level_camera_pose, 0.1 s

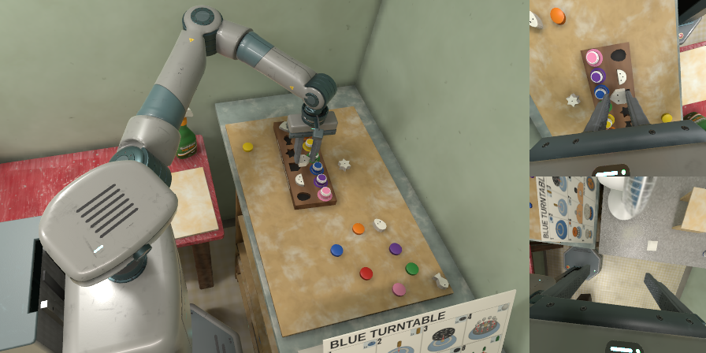R 218 548 -143, 0 100 0, 24 0 -97, 128. L 179 926 750, 1 100 -1, -99 1 -17, 37. Base. Camera 1888, 5 81 59, 100 -6 0
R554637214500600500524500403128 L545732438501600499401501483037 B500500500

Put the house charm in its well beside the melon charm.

R555637214500600500524500403128 L541732441500600500402500482031
